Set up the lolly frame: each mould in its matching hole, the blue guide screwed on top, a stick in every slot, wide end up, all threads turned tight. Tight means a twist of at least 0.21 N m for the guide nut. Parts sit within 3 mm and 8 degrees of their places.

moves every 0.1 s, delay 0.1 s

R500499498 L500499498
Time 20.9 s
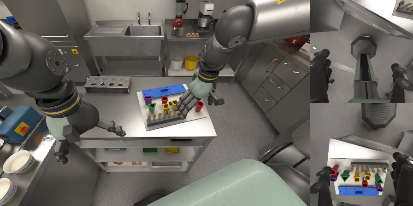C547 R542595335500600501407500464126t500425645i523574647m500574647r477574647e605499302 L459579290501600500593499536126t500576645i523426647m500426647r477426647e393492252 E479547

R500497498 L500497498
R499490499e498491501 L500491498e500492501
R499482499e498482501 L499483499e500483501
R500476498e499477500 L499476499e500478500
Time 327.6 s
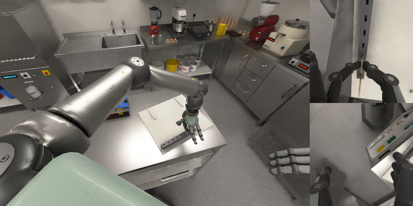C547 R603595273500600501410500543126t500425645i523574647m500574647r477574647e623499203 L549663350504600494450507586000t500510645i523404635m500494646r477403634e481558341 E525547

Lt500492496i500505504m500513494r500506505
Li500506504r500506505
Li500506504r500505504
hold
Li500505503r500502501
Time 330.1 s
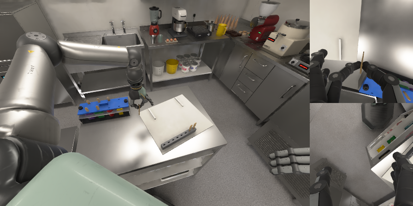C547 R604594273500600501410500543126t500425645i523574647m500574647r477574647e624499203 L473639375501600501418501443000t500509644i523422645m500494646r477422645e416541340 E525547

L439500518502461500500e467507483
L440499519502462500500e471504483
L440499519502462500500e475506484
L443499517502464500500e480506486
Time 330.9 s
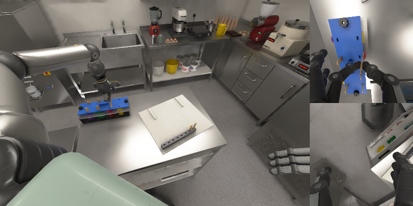C547 R604595273501600501410500543126t500425645i523574647m500574647r477574647e624499203 L423639392499600506514506401000t500509644i523422645m500494646r477422645e391546325 E525547

L487502503501491500500
L495501501
hold
hold
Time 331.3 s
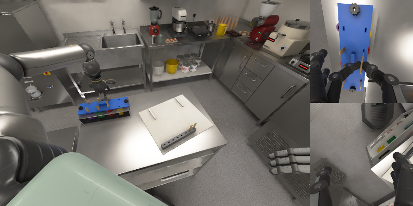C547 R604595273501600501410500543126t500425645i523574647m500574647r477574647e624499203 L419640393498600507522507403000t500509644i523422645m500494646r477422645e390547324 E525547

L501499498
hold
L500499498
L501499498
L502499497
hold
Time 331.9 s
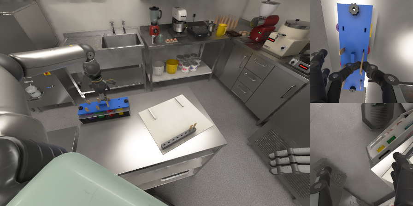C547 R604595273501600501410500543126t500425645i523574647m500574647r477574647e624499203 L420640393498600507522507403000t500509644i523422645m500494646r477422645e390547324 E525547

hold
hold
L500502499501499500500
L500505499503498500500
L500506498
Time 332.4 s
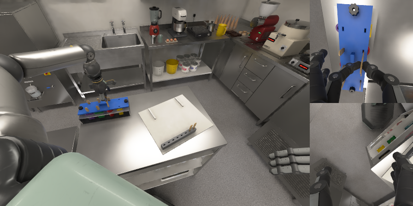C547 R604595273501600501410500543126t500425645i523574647m500574647r477574647e624499203 L420641393498600508523508403000t500509644i523422645m500494646r477422645e390548324 E525547

L501505499
L500505499
L500506499
L500513498
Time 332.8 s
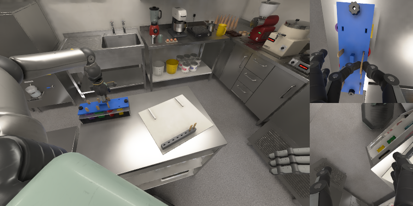C547 R604595273501600501410500543126t500425645i523574647m500574647r477574647e624499203 L420645393498600509524509403000t500509644i523422645m500494646r477422645e390549324 E525547

L501519498
L501522498
L500522499
L500518499
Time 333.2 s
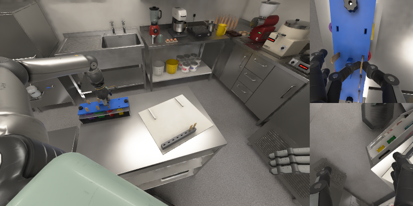C547 R604595273501600501410500543126t500425645i523574647m500574647r477574647e624499203 L420654393498600509524509403000t500509644i523422645m500494646r477422645e391552326 E525547

L500512498
hold
hold
L501498499
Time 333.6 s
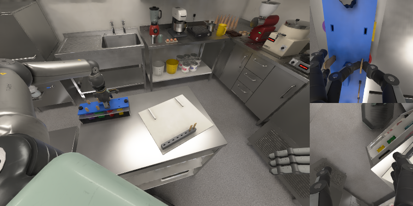C547 R604595273501600501410500543126t500425645i523574647m500574647r477574647e624499203 L420658392498600509524509403000t500509644i523422645m500494646r477422645e392553326 E525547

L501499499
Lt500494498m500510496
Lt500498500m500503499
Lt500501500m500499500
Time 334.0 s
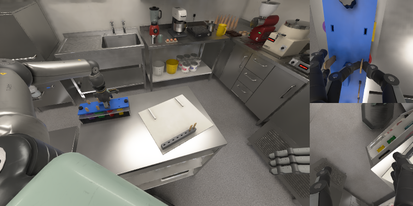C547 R604595273501600501410500543126t500425645i523574647m500574647r477574647e624499203 L420658393498600509524509403000t500510645i523422645m500493647r477422645e392553326 E525547

hold
Lt500501499
Lm500499499
Lt500503500i500498499m500497500r500498499
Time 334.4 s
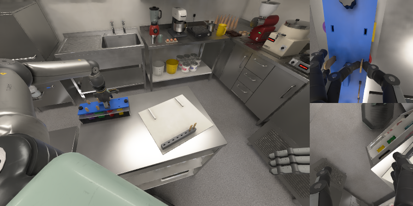C547 R604595273501600501410500543126t500425645i523574647m500574647r477574647e624499203 L420658393498600509524509403001t500511645i523422645m500492647r477422645e392553326 E525547

Lt500508500i500491495m500492500r500491496
Lt500507500i500484491r500487493
Lt500504500i500483490m500495500r500486492
Li500488492r500487491
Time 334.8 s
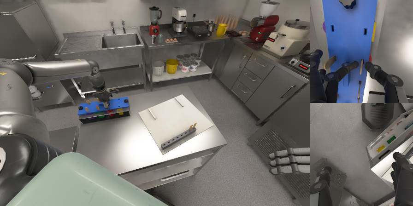C547 R604595273501600501410500543126t500425645i523574647m500574647r477574647e624499203 L420658393498600509524509403014t500517644i523412639m500485647r477413640e392553326 E525547

Li500491493r500489492
L500497499i500493494r500491493
L501488498500501500500
L505479497500503500500t500501500m500499500e499490499
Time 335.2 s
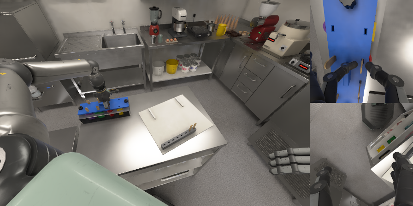C547 R604595273501600501410500543126t500425645i523574647m500574647r477574647e624499203 L420657392498600509523509403015t500518645i523400631m500484647r477400631e392553326 E525547

L520476494500511501500i500498499r500498499
L536478489499521501500
L551486485497529502500m500499500
L560493483497535502500
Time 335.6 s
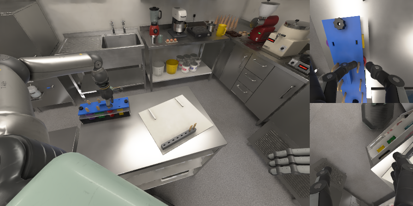C547 R604595273501600501410500543126t500425645i523574647m500574647r477574647e625499204 L431649390499600509501509400017t500518645i523397629m500484647r477397629e392550326 E525547

L564498482497537502500e532491522
L563499481497537501500
L562498482498536501500
L561498481498536501500
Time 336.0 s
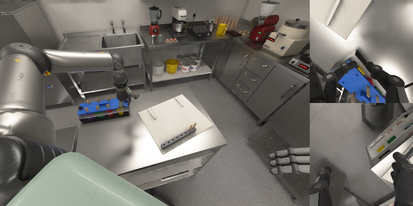C547 R604594273501600501410500543126t500425645i523574647m500574647r477574647e624499203 L458647382500600505448504415018t500518645i523397629m500483647r477397629e404546335 E525547

L562499481498537500500e545494519
L562499482497537500500e548493517
L563499483498536500500e551495515
L562499483498536499500e553498512
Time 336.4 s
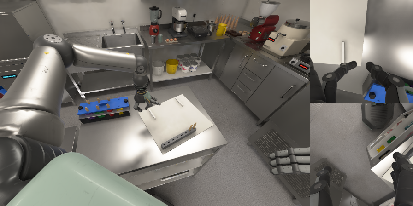C547 R604594273501600501410500543126t500425645i523574647m500574647r477574647e624499203 L489647374500600502408501461018t500518645i523397629m500483647r477398629e428543344 E525547

L562499482498536499500e555496508
L561499482498536499500
L561499482498537498500
L561498482499536498500
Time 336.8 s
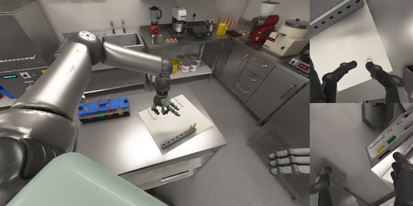C547 R603595273501600501410500543126t500425645i523574647m500574647r477574647e624499203 L513647367501600498400501509018t500518645i523397629m500483647r477398629e446542346 E525547

L561499482499536498500e559498492
L561499482499536497500e561498487
L558499484499535497500e558499483
L554500485499532497500
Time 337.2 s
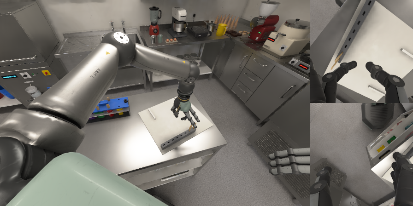C547 R603595273501600501410500543126t500425645i523574647m500574647r477574647e623499203 L540647359503600496420505560018t500518645i523397629m500483647r477398629e471541343 E525547

L545503487499527497500
L532506490500520498500
L518509494500512498500
L507510497500506499500
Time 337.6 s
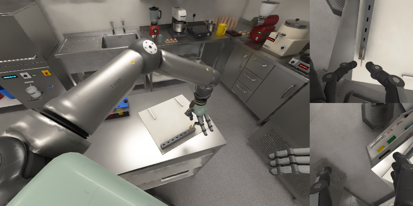C547 R603595273500600501410500543126t500425645i523574647m500574647r477574647e623499203 L558649355503600494448507585018t500518645i523397629m500483647r477398629e490543336 E525547

L501506499
hold
hold
hold
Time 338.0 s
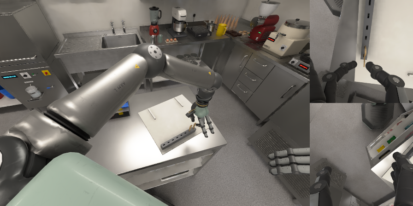C547 R603595273500600501410500543126t500425645i523574647m500574647r477574647e623499203 L560652354504600493450508586018t500518645i523397629m500483647r477398629e493545334 E525547

hold
hold
L496499501
hold
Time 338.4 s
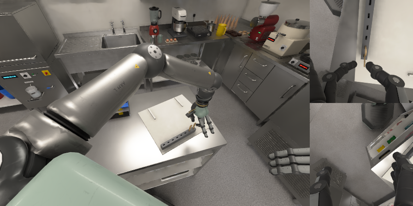C547 R603595273500600501410500543126t500425645i523574647m500574647r477574647e623499203 L560652354504600493450508586018t500518645i523397629m500483647r477398629e493545334 E525547

hold
hold
hold
L493506497
L489514496500501500500t500499500m500502500
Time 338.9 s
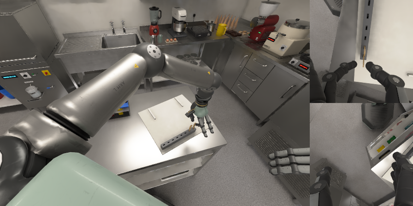C547 R603595273500600501410500543126t500425645i523574647m500574647r477574647e623499203 L559652354504600494450507586018t500518645i523397629m500483647r477398629e492546335 E525547

L489520497m500503499
L492522499t500496499i500502501m500508498r500502502
L496518499t500498500i500500499m500501500r500500499
L499512498i500500499m500503499r500501500
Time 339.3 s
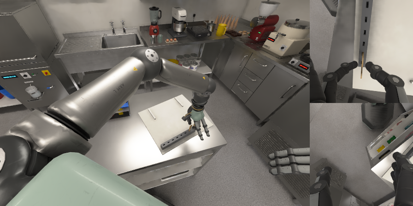C547 R603595273500600501410500543126t500425645i523574647m500574647r477574647e623499203 L556660354503600493451508587014t500517644i523398630m500486646r477398629e491550336 E525547

Li500498498m500498501r500499499
L498501499i500499500r500496496
Li500500501m500498501r500496496
Li500500501m500501500r500497497
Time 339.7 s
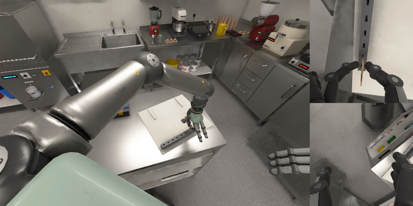C547 R603595273500600501410500543126t500425645i523574647m500574647r477574647e623499203 L556663353503600493451507587012t500516644i523397629m500487646r477400632e491552336 E525547

Lt500496500m500505500
Lr500497497
hold
Lt500496500m500505500
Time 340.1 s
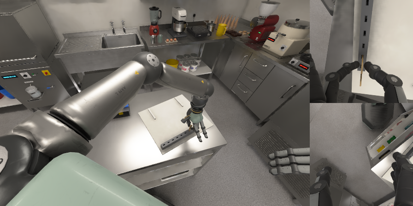C547 R603595273500600501410500543126t500425645i523574647m500574647r477574647e623499203 L556663353504600493451507587006t500513644i523399631m500490646r477401632e492552336 E525547

Lt500496500m500505500
hold
Lt500500499m500502499
Lt500497499i500499499m500506497r500497498
Lt500494497i500502502m500511494r500501500
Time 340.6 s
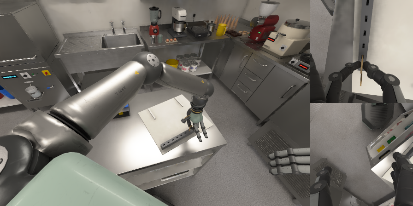C547 R603595273500600501410500543126t500425645i523574647m500574647r477574647e623499203 L556663353504600493451507587001t500511645i523399631m500493647r477401632e492552336 E525547

Lt500492497i500506505m500512494r500504503
Li500508506r500506505
Li500508506r500506505
Li500506504r500507505
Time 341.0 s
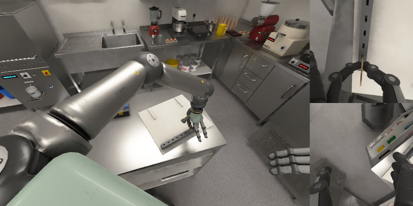C547 R603595273500600501410500543126t500425645i523574647m500574647r477574647e623499203 L556663353504600493451507587000t500510644i523406636m500494646r477404635e492552336 E525547

Li500507504r500506504
L499497500i500506504r500505503
L499490500i500506504r500506503
L498483499i500506503r500506503
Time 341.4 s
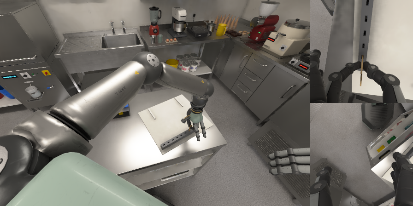C547 R603595273500600501410500543126t500425645i523574647m500574647r477574647e623499203 L556663353503600493451507587000t500510644i523412640m500494646r477411639e492552336 E525547

L498476499i500503501r500506503
L497471499r500506503e496479501
L492465502i500503501r500506503
L484463506500501500500i500505502
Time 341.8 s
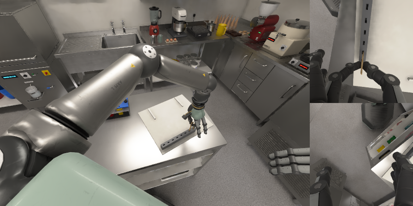C547 R603595273500600501410500543126t500425645i523574647m500574647r477574647e623499203 L556653353504600494451507587000t500510644i523417643m500494646r477418643e489545336 E525547

L471467513500502500500
L458474519499503500500
L448483524499503500500
L442490527500503500500
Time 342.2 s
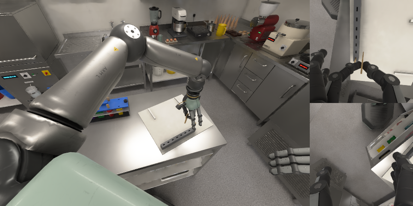C547 R603595273500600501410500543126t500425645i523574647m500574647r477574647e623499203 L542638360504600493454508588000t500510644i523422645m500494646r477422645e472533342 E525547

L441496527500504500500
L440498527499504500500e456506509
L440499527499504500500e456510507
L440500528500504501500e459508503
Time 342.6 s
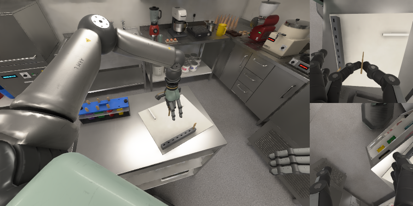C547 R604595273500600501410500543126t500425645i523574647m500574647r477574647e624499203 L520637371504600493458508591000t500510644i523422645m500494646r477422645e456532345 E525547

L440500528500504501500e463509501
L440499527500504500500e467505499
L441499527500504500500e470507498
L440499528500504500500e473507497
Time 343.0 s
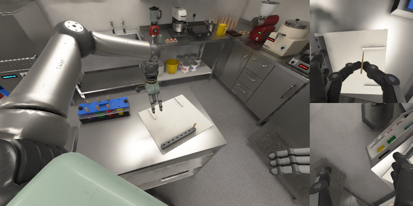C547 R604595273500600501410500543126t500425645i523574647m500574647r477574647e624499203 L490637385503600493465508593000t500510644i523422645m500494646r477422645e434536344 E525547

L442500527500504500500
L442499527500503501500
L441499528500503501500
L443499527501504500500e493510500
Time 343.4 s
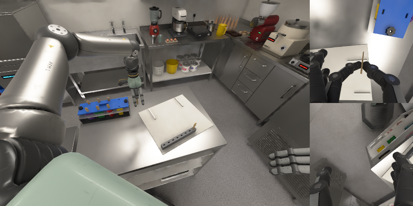C547 R604595273500600501410500543126t500425645i523574647m500574647r477574647e624499203 L468637396502600492469508595000t500510644i523422645m500494646r477422645e428537343 E525547

L445499525501504500500
L447500524500503500500
L456501521500503500500
L466503516e519521507
